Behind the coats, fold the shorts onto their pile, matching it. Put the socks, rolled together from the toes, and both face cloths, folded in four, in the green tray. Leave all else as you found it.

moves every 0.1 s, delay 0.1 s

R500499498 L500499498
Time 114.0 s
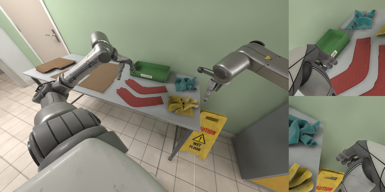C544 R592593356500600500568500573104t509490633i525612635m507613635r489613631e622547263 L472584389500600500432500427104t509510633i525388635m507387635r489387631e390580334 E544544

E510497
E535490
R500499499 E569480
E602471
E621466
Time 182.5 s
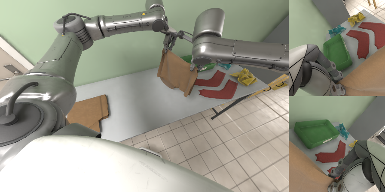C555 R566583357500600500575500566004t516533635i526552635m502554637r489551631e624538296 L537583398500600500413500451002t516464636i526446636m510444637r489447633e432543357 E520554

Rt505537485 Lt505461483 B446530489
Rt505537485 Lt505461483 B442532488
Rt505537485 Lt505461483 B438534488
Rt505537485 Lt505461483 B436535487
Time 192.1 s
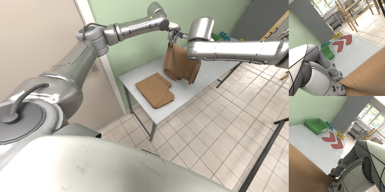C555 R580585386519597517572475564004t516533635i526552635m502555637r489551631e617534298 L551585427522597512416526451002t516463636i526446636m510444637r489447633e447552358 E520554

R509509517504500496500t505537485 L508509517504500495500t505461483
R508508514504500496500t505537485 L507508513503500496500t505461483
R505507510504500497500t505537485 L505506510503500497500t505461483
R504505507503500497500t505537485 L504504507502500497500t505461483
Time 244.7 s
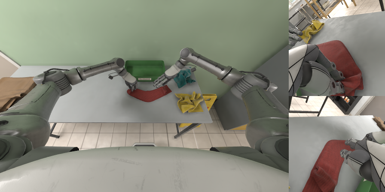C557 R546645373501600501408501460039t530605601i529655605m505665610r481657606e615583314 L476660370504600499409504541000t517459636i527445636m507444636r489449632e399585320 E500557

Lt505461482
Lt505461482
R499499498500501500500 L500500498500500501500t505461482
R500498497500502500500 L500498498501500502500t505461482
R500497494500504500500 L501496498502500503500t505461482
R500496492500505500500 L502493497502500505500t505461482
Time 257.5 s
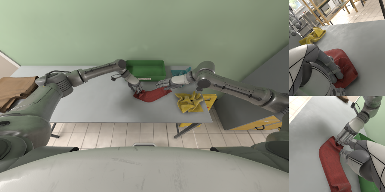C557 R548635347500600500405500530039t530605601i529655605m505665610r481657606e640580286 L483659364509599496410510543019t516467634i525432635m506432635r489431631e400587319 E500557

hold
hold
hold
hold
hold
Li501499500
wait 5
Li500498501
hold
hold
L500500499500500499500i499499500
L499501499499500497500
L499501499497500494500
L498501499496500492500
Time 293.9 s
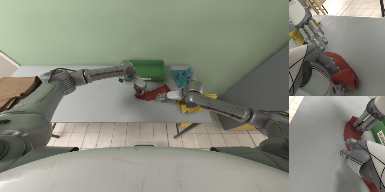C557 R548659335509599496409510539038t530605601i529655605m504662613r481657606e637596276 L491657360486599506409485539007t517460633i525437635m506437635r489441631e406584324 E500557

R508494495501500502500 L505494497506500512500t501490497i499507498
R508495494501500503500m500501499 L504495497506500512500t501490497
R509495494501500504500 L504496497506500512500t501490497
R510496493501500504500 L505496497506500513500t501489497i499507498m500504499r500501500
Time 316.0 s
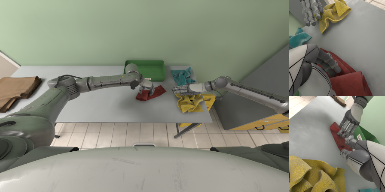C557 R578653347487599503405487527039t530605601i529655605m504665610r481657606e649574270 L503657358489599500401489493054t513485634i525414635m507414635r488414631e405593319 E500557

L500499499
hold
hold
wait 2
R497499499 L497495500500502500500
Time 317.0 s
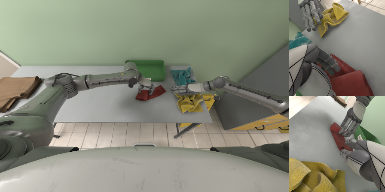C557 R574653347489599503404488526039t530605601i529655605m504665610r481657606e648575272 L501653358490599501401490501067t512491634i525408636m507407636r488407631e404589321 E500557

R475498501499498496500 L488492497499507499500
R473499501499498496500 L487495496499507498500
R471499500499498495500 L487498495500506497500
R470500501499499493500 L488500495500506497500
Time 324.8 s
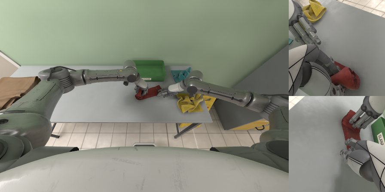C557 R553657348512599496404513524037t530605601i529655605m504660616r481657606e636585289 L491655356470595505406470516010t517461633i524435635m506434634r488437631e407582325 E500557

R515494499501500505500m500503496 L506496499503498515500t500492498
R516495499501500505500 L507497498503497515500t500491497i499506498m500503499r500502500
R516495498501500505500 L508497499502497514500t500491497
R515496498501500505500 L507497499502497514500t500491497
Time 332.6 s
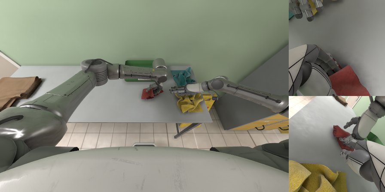C557 R574653347489599502404488527039t530605601i529655605m504665610r481657606e648574272 L513655359442580488421441483048t513482634i525417635m506417635r488417631e440581333 E500557

L501499501503499486500
L501500501502499486500
L501500500503499486500
L501501500503499487500
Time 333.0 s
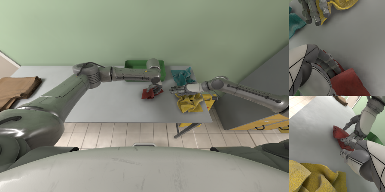C557 R574653347489599502404489527039t530605601i529655605m504665610r481657606e648574272 L515655360459591490412458480048t513482634i525417636m506417635r488416631e430585330 E500557

L499502500503498487500
L498502500503498487500
L498502500503499486500
L497502500503499488500
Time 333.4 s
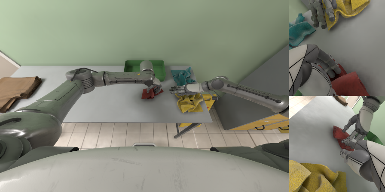C557 R574653347489599502404488527039t530605601i529655605m504665610r481657606e648574272 L515656361477597494406476476048t513482634i525417636m506417635r488416631e421591326 E500557

L498501499
L499500499501500498500
hold
hold
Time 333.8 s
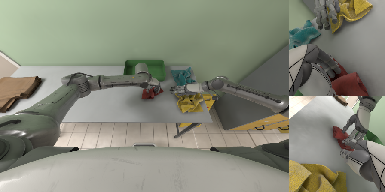C557 R575653347489599502404489527039t530605601i529655605m504665610r481657606e648574272 L516657361485599496404484475048t513482634i525417636m506417635r488416631e418593324 E500557

Lt500499500
hold
L499498499t501497500i500503500m500502500r500502500
R498499500500499500500 L500494499500502499500i500502500m500500501r500505500
R497499502 L501489499500503499500t501493499i500504499m500501500r500506500
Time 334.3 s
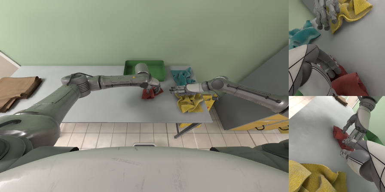C557 R574653347489599502404489527039t530605601i529655605m504665610r481657606e648574272 L516656361485599496404484475045t514480634i525419636m506418635r488418631e418593324 E500557

R496498505500498499500 L500486500500504500500t500499500i500501500m500502500r500500501
R494498507500497498500 L497487499500504500500t500498500i500502500m500501500r500501500
R492497509500497497500 L493489498500504497500t500502500i500499500m500501500
R490497510499496497500 L490491496501504495500t500501500m500501500r500499500
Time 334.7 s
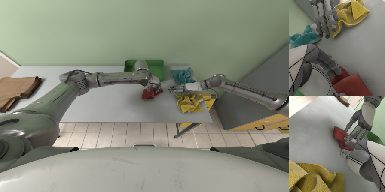C557 R572653350491600502403491523039t530605601i529655605m504665610r481657606e646576276 L515651361486599497403486482041t514477634i525421635m506419635r488421631e416590325 E500557

R487498512499495497500 L486495494501504494500i500499500
R485498513500495496500 L485498493501504494500
R483498514500495494500 L484501493500504494500
R481499514499494492500 L486501494500504493500
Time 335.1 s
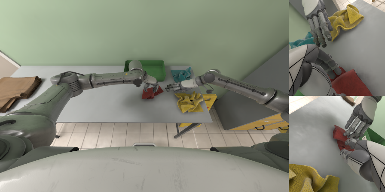C557 R567653355497600500401497516039t530605601i529655605m504665610r481657606e641579285 L510650359495600499401495487042t514478634i525420635m506420635r488420631e408590322 E500557

R477503515499493490500 L489504496501504493500e485501493
R475507515499493488500 L493506497501503494500
R476510513499494488500 L495508498500502494500
R481512509500495490500 L497509499500501494500
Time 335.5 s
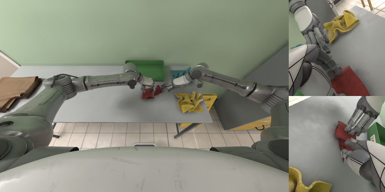C557 R559655361512599498401512506039t530605601i529655605m504665610r481657606e632582298 L507653357504600500400504492042t514478634i525420635m506420635r488420631e402592318 E500557

R488512504500497493500 L498509499500500494500
R494510501 L499509498501500494500
R498509500 L498509498501500493500
R499509499 L498508499501500494500
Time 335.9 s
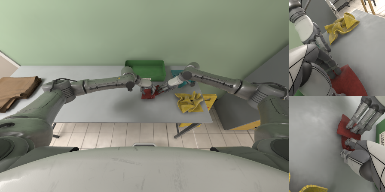C557 R556660363519598499402519504039t530605601i529655605m504665610r481657606e627584302 L507656357512599501401512492042t514478634i525420635m506420635r488420631e401594316 E500557

R499508499 L499507499
R499506499 L500504499
R500505499500500499500m500498503 L500503499m501500500
R500504499 L499503499i500501500
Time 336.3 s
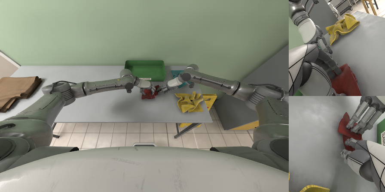C557 R555663363517599499402517504041t530605601i529655605m504669606r481657606e627586302 L507658358516599501402516492041t514478634i525420635m506420635r488420631e400597314 E500557

Rm500496506 L499503499t500501500
R500503499m500495507 L499503499499500500500
Rm501493508
hold
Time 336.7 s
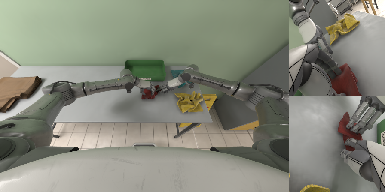C557 R555663364516599499401516504041t530605601i529655605m505669606r481657606e627587302 L507658358516599501402516492041t514478634i525421635m507420635r488420631e400597314 E500557

Rm500492509
Rm500492510 Lt500502501m500500501
R501502498m500491511
Rm500490511 Lt500500501i500502500m500502500r500503500
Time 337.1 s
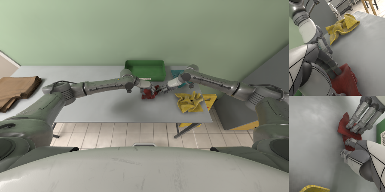C557 R555663364516599500401516504041t530605601i529655605m505669606r481657606e627587302 L507658358516599501402516492041t514478634i525421635m507420635r488420631e400597314 E500557

Rm500490511 L498502499t501496500i500504500m500505500r500505500
Rm500489511 L498501499t501495500i500504500m500505500r500505500
L497501499t501495500i500505500m500505500r500505500
Rm500489511 Lt501495500i500505500m500506500r500505500
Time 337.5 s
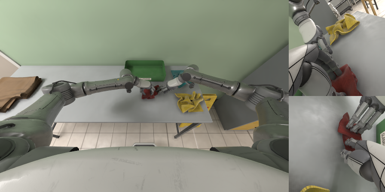C557 R555663364516599500401516504040t530605601i529655605m504667608r481657606e627587301 L507658358516599501402516492034t514474634i525424635m507424636r488425631e400597314 E500557

L497501498t501495500i500505500m500506500r500505500
Rm501489511 Lt501495500i500505500m500506500r500506500
L497501499t501494500i500506500m500506500r500506500
Rm501489512 L497501499t501494500i500506500m500507499r500506500
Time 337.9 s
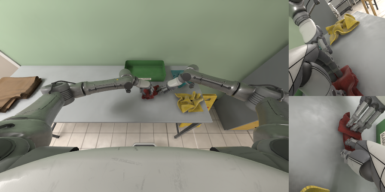C557 R555663364515599500401515504040t530605601i529655605m505666609r481657606e627587301 L506658358516599501402516492024t515470635i525429636m507430636r488431632e399596314 E500557

Lt501494500i500507500m500507499r500506499
L498502498t501493499i500507499m500507499r500507499
Lt501493499i500508499m500507499r500506500
Lt501493499i499508499m499507499r500505500
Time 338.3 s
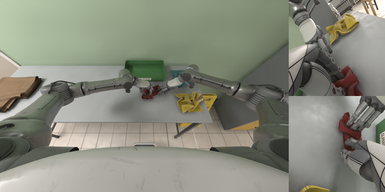C557 R555663364515599500401515504040t530605601i529655605m505666609r481657606e627587301 L506658358516599501402516492014t516466635i526436636m507435636r488438632e398596314 E500557

Rm500489512 Lt500498499m499501499r500506500
Rm500488512 Li499508499r500507499
Lt501496499i500505499m500502499r500504499
Lt501490498i499505498m500503499
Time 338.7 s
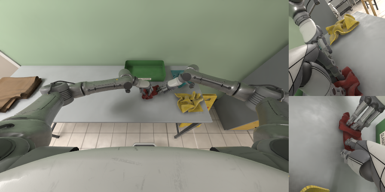C557 R555662364515599500401515504040t530605601i529655605m505666610r481657606e627587301 L506658358516599501402516492013t516467635i526440637m506436635r488443632e398596314 E500557

Lt502485497i498507497m500504499
Lt502483495i498508496m500505498
Lt501486496
Lt501487496i499508497r501503500
Lt501487496m500504499
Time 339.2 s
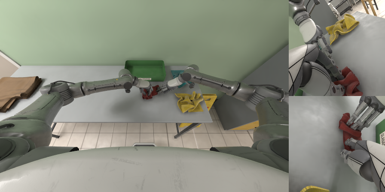C557 R555662364515599500401515504039t530605601i529655605m505666610r481657606e627587301 L506658358516599501402516492006t517462634i525441635m507438635r489443633e399596314 E500557

Rm500488511 L499501499t501487496
Lt501487496r500502499
Lt501487496
Lt501487496m500505499
Rm501489511 Lt501487496
Lt501487496
Lt501487496m499505498r500503499
Lt501486496
Lt501486496
Lt501486495i498509497
Lt501486495
Lt501486495
Lt501486496
Lt501486496
Lt501486496
Lt501486495
Rm500489512 Lt501486495m500506498r500503499
Lt501486495
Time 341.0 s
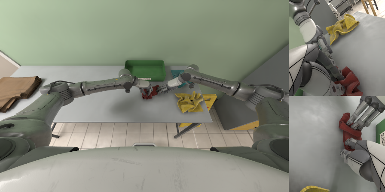C557 R555662364515599500401515504040t530605601i529655605m505666610r481657606e627587301 L505658358516599501402516492005t517461635i525441636m506438636r489444632e398596314 E500557

Lt501486495
Rm500488511 Lt501486496m500505498
Lt501486496
Lt501486495
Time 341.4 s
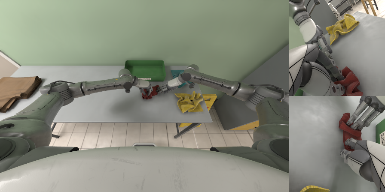C557 R555662364515599500401515504039t530605601i529655605m505665610r481657606e627587301 L505658358516599501402516492005t517461635i525441636m507439636r489445632e398596314 E500557

Lt501485495i498509497
Lt501485495
Lt501486496
Lt501486496
Lt501485495
Lt502485495
Lt502485495m499506498
Lt502485495
Rm501489511 Lt502485495
Lt502485495
Lt502485495
R504501498 L500502499500500501500t502485495
R507497498499501497500 L501500499500499503500t502485495
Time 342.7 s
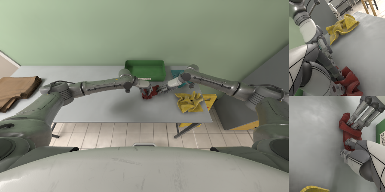C557 R555662364515599500401515504039t530605601i529655605m505666610r481657606e627586301 L506658358516599501402516492004t517461635i525442636m506439636r489445632e399596314 E500557

R511491497499501498500 L502498498500499505500t502485495
R516486496500502500500m500492508e511486495 L504496498500499506500t502485495
R521482494500502503500m499497503 L507494499499499508500t502485495
R526481492500503506500m499507493 L510493500499497511500t502485495
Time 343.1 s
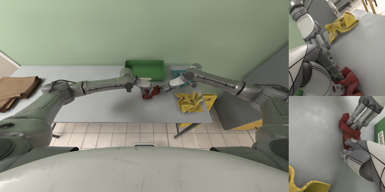C557 R560658362514599499401514506034t530605601i529655605m505655620r481657606e632581297 L506657357510600501401510491004t517461635i525442636m506440636r489446632e401595316 E500557

R528484490500504507500m499509491 L511494500499496513500t502485495
R526487491501504507500m500508492 L511494501499496513500t502485495
R521490493501503506500 L510495501499496512500t502485495i499509497
R517493494500502506500 L509496501499496512500t502485495
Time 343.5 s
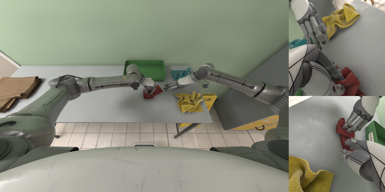C557 R570652359504600500401504511039t530605601i529655605m505665611r481657606e640577288 L510655358492600499401492486004t517461635i525442636m506440636r489447631e410592322 E500557

R514495495500502505500 L509497502498496512500t502485495i498509497
R512496494500502504500 L510497502498496512500t502485495r500501500
R511496495500502503500 L510498502498495512500t502485495
R510497495500502503500 L509498502498495512500t502485495
